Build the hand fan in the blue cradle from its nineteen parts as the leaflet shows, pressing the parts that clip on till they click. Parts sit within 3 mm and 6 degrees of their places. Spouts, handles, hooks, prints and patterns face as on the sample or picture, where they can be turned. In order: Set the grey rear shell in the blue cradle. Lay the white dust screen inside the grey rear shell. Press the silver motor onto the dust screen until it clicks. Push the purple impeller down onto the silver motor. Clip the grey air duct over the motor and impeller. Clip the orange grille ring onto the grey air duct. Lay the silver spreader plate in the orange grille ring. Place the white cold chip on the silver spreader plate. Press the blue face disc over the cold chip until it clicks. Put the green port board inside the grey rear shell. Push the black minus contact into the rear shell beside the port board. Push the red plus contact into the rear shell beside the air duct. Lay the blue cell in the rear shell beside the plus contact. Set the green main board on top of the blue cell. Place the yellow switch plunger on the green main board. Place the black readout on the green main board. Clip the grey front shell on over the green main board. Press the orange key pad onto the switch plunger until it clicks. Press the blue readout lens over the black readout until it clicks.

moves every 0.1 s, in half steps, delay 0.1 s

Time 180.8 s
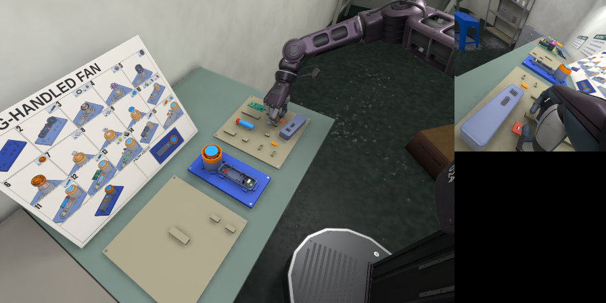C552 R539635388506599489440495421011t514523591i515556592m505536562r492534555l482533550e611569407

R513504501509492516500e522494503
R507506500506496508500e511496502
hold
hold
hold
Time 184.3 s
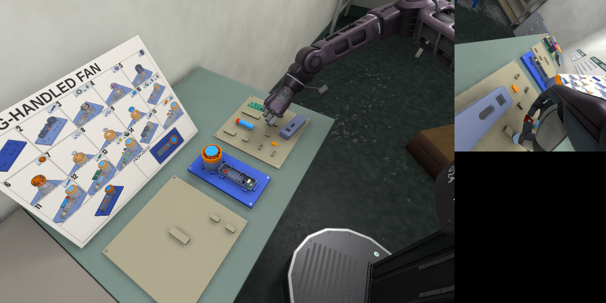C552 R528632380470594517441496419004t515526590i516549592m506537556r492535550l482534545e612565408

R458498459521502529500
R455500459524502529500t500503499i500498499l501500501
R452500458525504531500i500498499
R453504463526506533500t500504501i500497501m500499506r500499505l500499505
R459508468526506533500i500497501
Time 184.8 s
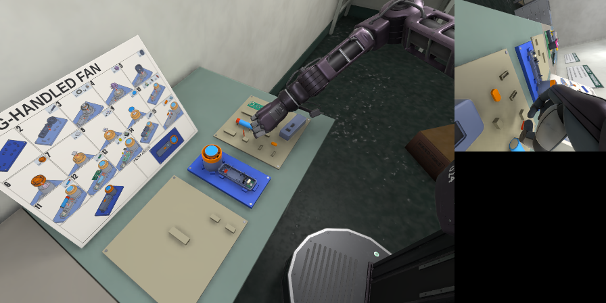C552 R517632370449579535440498420000t515530589i516545591m506537558r492534552l482534547e605573406

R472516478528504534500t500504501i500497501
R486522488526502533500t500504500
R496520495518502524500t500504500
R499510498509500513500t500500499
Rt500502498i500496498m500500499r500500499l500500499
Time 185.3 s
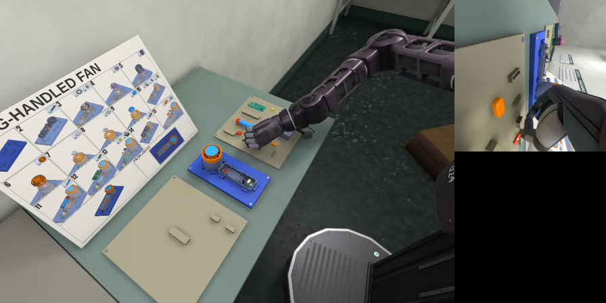C552 R512635368435559548439498421000t515534591i516544592m506536562r492534555l482533550e606588403

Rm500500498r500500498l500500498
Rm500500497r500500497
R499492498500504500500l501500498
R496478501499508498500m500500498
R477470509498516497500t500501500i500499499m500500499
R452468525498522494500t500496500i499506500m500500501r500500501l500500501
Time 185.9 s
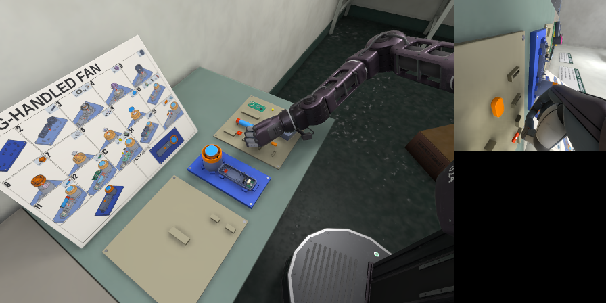C552 R512633368437559550436498423000t514533590i516542592m506536559r492534552l482533547e604587403

R425476540497526492500t500491500i499512500m500501503r500500502
R411484551495526494500t500490501i499513500
R404494555495526494500i499508500m500500502r500500502l500500501
R405500557495528494500t500496500m499500502l500500501e424486467
R421502545496526495500l500500501
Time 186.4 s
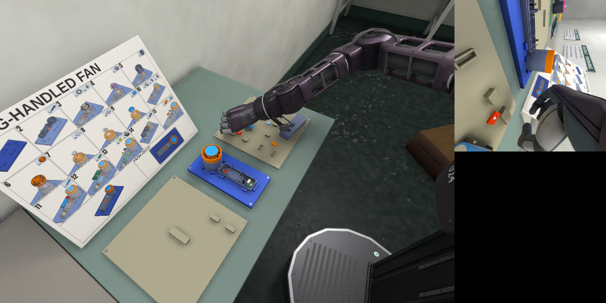C552 R493629380453565560421499438010t514523591i515556592m506537562r492534555l482533549e587584397

R444504531496520498500
R472504516499512498500
hold
hold
hold
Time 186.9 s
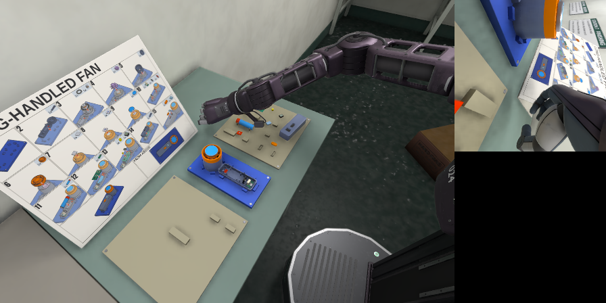C552 R483630386462567564414500449012t514522590i514556592m505537563r492534555l482533549e580583393

hold
R505496496496504498500
R510492493492510496500i500501500
R510490490485518493500
R508494491481526491500
R510496493478530491500
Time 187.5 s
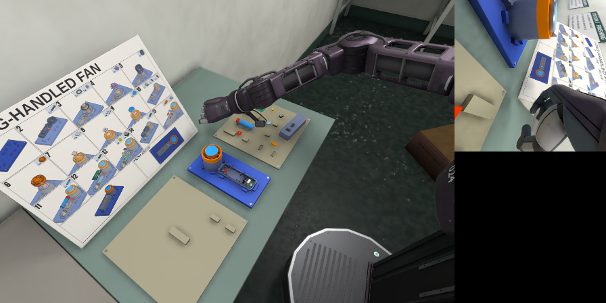C552 R485629385469572562410500456012t514522590i515557592m505537563r492534555l482533549e579582392

R514498492478530491500
R517500490477530492500
R520500490475532493500
R525502489476532495500
R529504489476530495500
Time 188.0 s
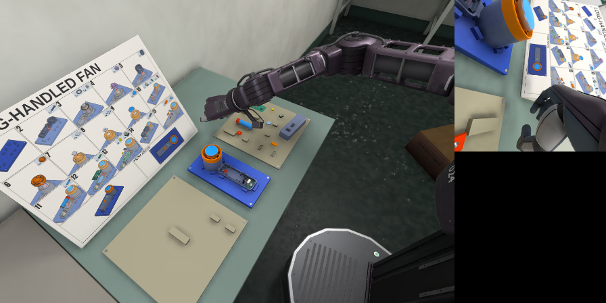C552 R489630384490585551402500481012t514522590i514557592m505537563r492534555l482533549e578583391

R533506488476530498500
R537506486474532499500e517506510
R537506486476532501500e518504511
R535506487476530501500
R533506488475530503500
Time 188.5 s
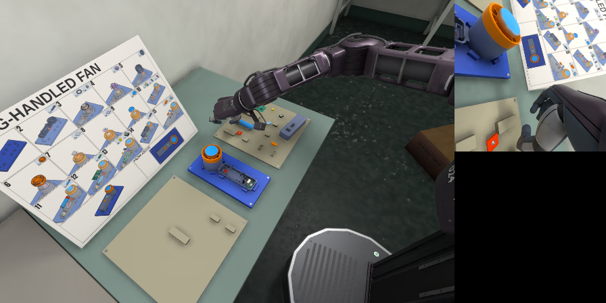C552 R498632380502594533400500508012t514522590i514557592m505537563r492534555l482533549e581585393

R532508489475530503500
R528508492476530505500
R524508492478530507500
R520506493476530508500
R516506495477530509500
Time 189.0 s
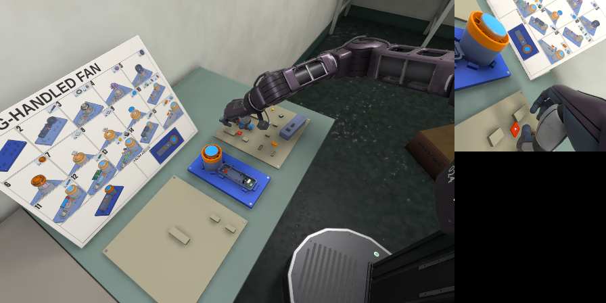C552 R505634378504599512406500533012t514522590i514557592m505537563r492534555l482533549e587589395

R513506498477530509500
R509508498480530510500
R506508498483524510500
R503508498489518508500
hold
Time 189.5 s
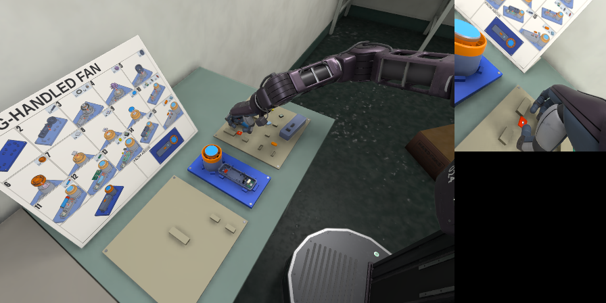C552 R507636377496600494416500554012t514522590i514557592m505537563r492534555l482533549e591593396

hold
R500498497500500500500
hold
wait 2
R502508499
R502516499
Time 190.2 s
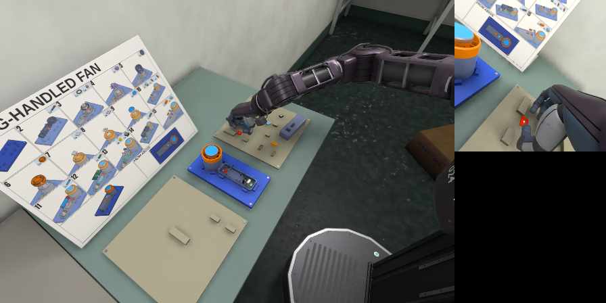C552 R507637377495600493417500556012t514522590i514557592m505537563r492534555l482533549e591593396

R500518497
R500512497
hold
hold
hold
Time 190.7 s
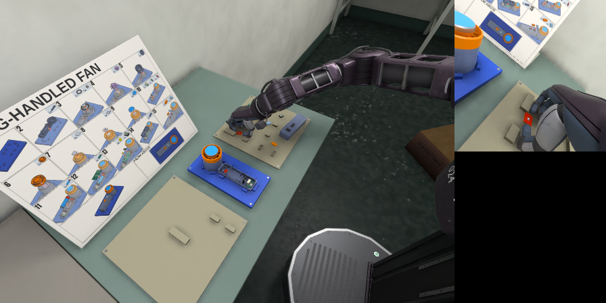C552 R507640377495600493417500556012t514522590i514557592m505537563r492534555l482533549e591594395

Rt500505500i500495500
hold
Ri500495500
Ri501495500
Ri501495500
Rt500497500i500499499
